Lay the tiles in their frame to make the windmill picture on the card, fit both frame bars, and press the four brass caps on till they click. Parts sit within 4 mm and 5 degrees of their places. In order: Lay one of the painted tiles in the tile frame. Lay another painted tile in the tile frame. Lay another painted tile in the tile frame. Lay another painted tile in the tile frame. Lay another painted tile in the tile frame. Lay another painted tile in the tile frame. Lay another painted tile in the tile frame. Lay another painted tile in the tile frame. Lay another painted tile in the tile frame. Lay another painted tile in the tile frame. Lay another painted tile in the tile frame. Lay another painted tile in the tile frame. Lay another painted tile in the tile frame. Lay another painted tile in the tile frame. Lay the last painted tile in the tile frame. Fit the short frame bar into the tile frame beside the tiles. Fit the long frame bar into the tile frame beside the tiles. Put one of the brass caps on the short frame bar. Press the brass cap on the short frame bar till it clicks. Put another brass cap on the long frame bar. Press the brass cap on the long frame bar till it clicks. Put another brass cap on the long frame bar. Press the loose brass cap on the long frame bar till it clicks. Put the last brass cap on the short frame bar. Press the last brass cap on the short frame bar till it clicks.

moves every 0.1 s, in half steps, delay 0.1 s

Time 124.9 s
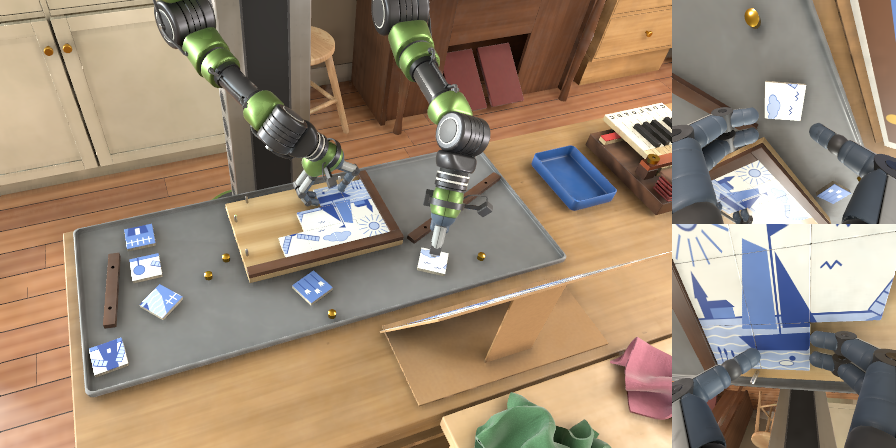C547 R505725483514599505407515465049t500468629i512534634m488533633e425651537 L560716442500600501474501403050t500534631i512467632m488467632e538641539

R498490501 L499498503
R494482500
R492472501
R492464502t500498502i500498498m500499499
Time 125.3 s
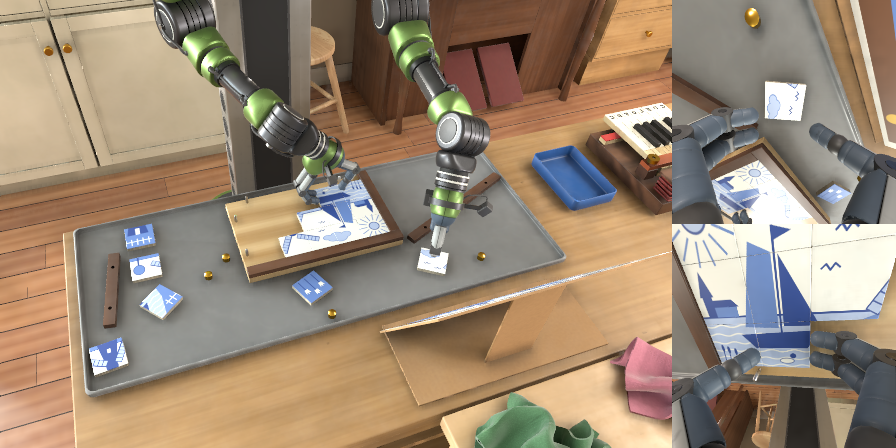C547 R505723483514599505407515465049t500468629i512534634m488533633e425651537 L560716442500600501474501403050t500534631i512467632m488467632e538641539

R492466502i500499498m500500499
R494472502
R496484501
hold
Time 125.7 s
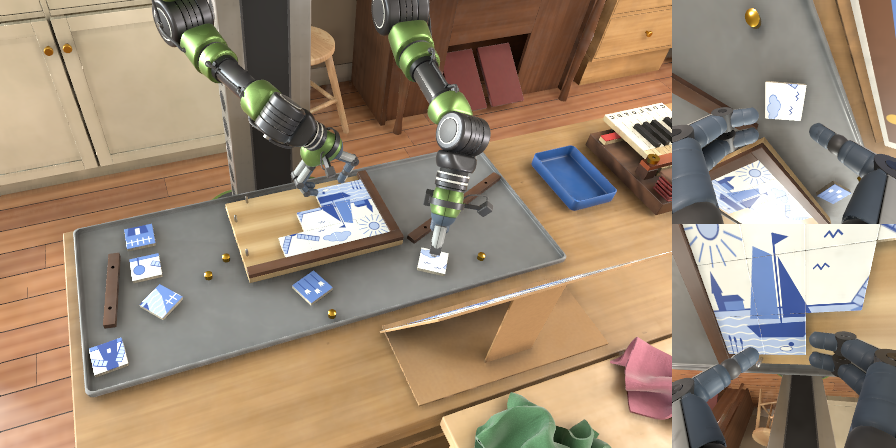C547 R504718483514599505407515465050t500466631i512533632m488533632e424651538 L560716442500600501474501403050t500534631i512467632m488467632e538641539

hold
hold
R494496496500504500500 L499492503
R485494486500508500500 L499482503
R460490462503520501500 L499460503500498500500
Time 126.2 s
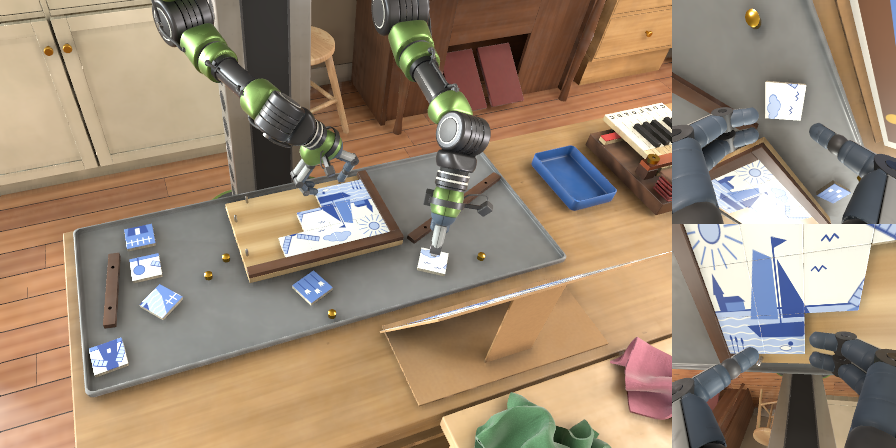C547 R503717482514599505407515467050t500466631i512533632m488533632e424651539 L560715442500600501474501403050t500534631i512467632m488467632e538642540

R437488436503534503500 L499440503
R409482407504550507500 L500426500
R390480386505560509500 L501426502
R378476376505564509500 L500442500
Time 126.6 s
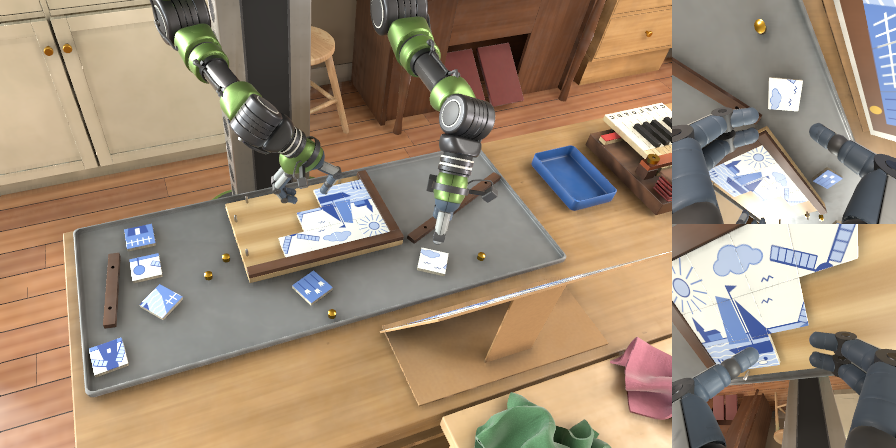C547 R489715467512599505401513494050t500466631i512533632m488533632e423651539 L560703442500600500475500403050t500534631i512467632m488467632e538642541

R374474371505566509500 L499464503
R373474369503566510500 L500482500
R373474369503564510500
R373474369503562510500
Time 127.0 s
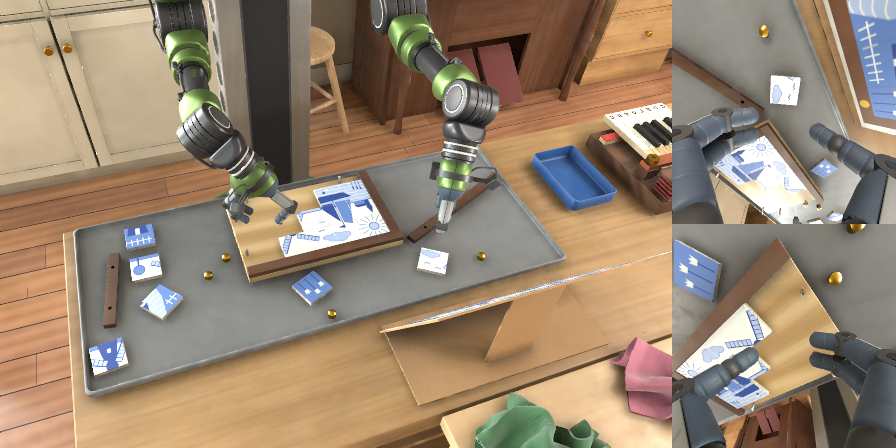C547 R469711446510599504405509529050t500466631i512533632m488533632e424651534 L560699442500600501475501403050t500534631i512467632m488467632e538642541

R373474367501560510500
R373474367501556510500
R373472369501552508500
R373472369499550509500
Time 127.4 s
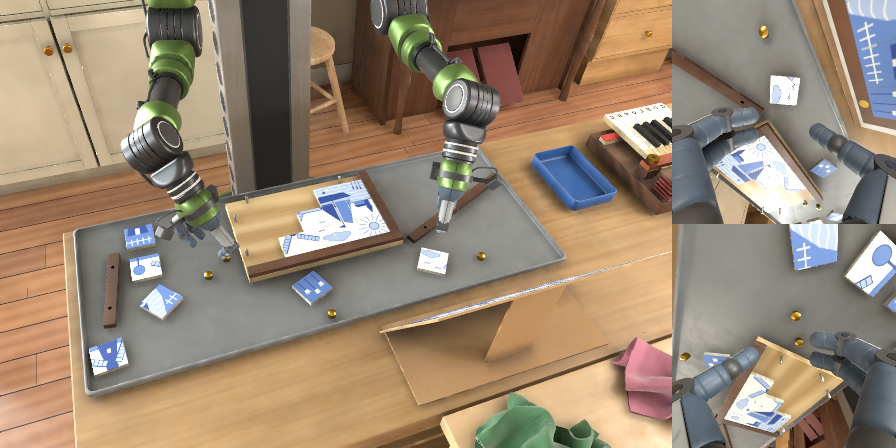C547 R443706420506600503423503564050t500466631i512533632m488533632e423648516 L560699442500600501475501403050t500534631i512467632m488467632e538642541

R373472369499548509500
R373472369499546509500
R377472372499542509500
R390476386496536508500
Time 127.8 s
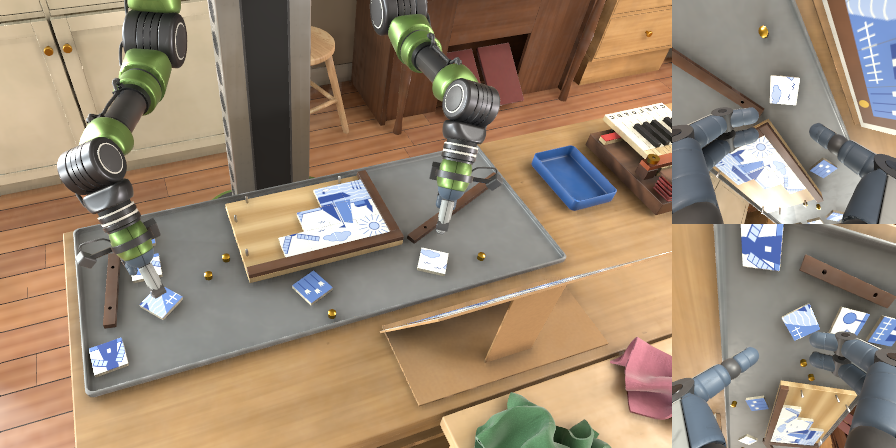C547 R421702396503600502444500583050t500466631i512533632m488533632e418640496 L560699442500600501475501403050t500534631i512467632m488467632e538642541

R408478406496528506500
R439484436497520505500 L499498504
R465488463
hold
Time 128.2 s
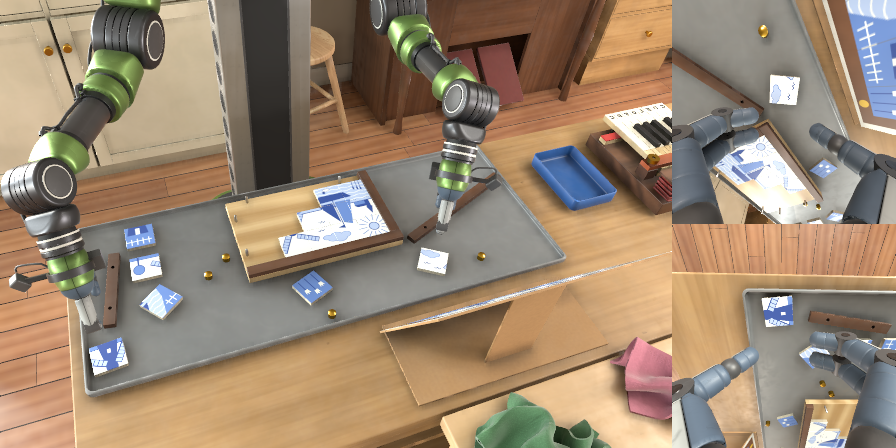C547 R408699382501600501457499590050t500466631i512533632m488533632e413631483 L559699442500600501475501403050t500534631i512467632m488467632e538643542

R495494497
hold
hold
hold
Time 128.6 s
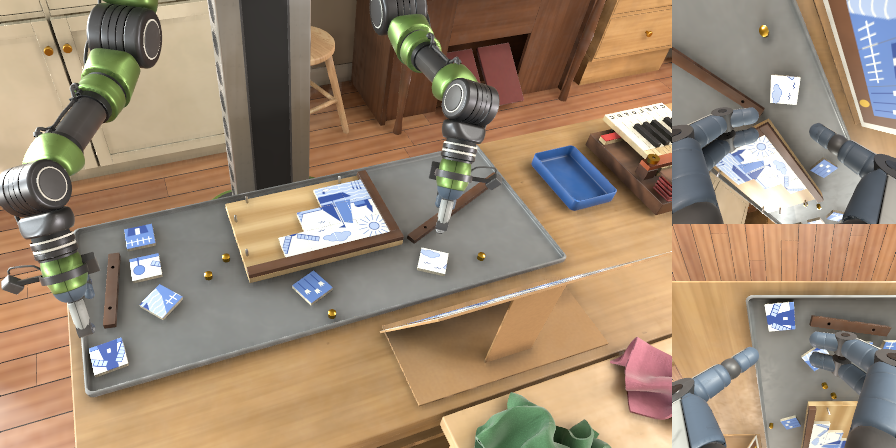C547 R407699382500600501457499590050t500466631i512533632m488533632e413631482 L559699442500600501475501403050t500534631i512467632m488467632e537643542

hold
hold
R503498503
L503498503
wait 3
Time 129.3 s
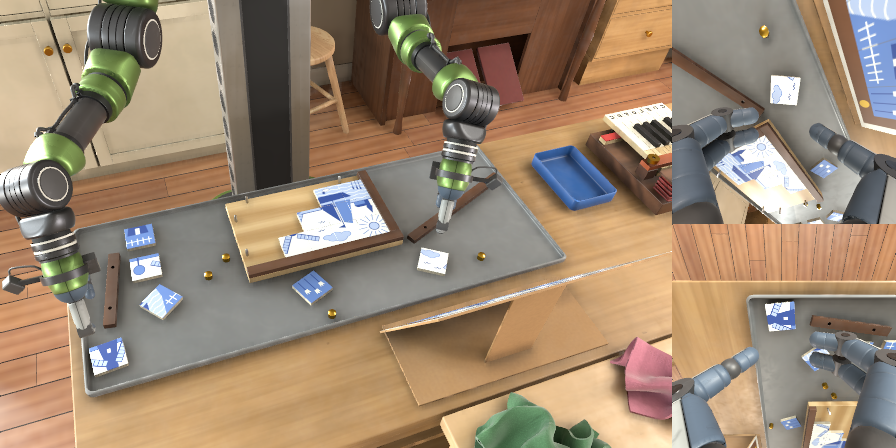C547 R407699382500600501457499590050t500466631i512533632m488533632e413631482 L560699442500600501475501403050t500534631i512467632m488467632e538643542

L501500502
R501506504e501506497 L501508502e501508496
R501522504e501524497 L501524502e501524496
R501542504e501540497 L501544502e501540497
R501554502e501546496 L501556502e501548497
R501558502e500546494 L501560502e501550497
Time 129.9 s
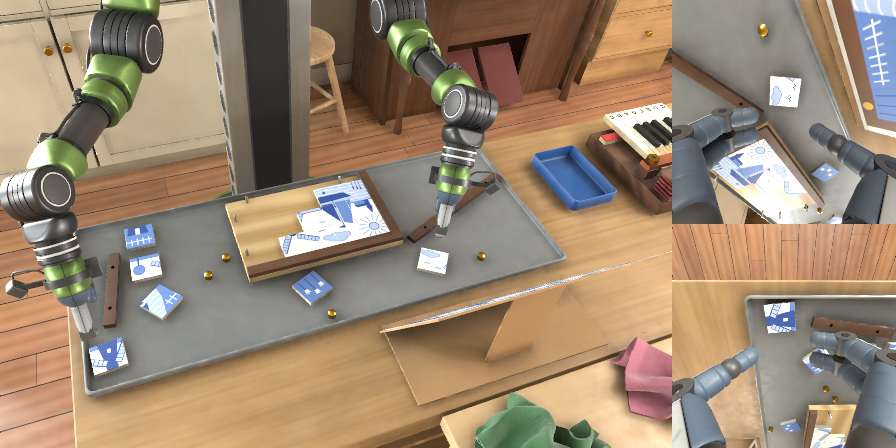C547 R407704382500600501457499590050t500466631i512533632m488533632e413637482 L560704442500600501475501403050t500534631i512467632m488467632e538649541

R501556502e501546496 L501556502e501550497
R501548502e501548496 L501550504e501550497
R501536502e502550499 L501538504e501550497
hold
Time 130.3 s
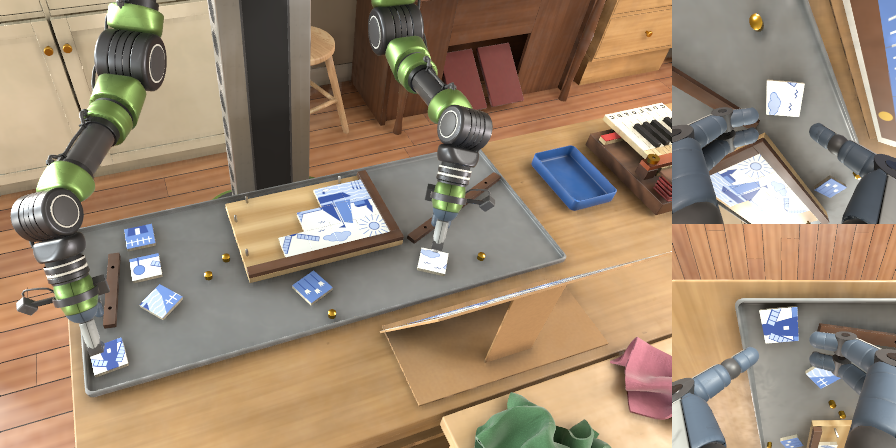C547 R407715382500600501457499590050t500466631i512533632m488533632e413646482 L560715442500600501475501403050t500534631i512467632m488467632e538658542

hold
hold
hold
hold
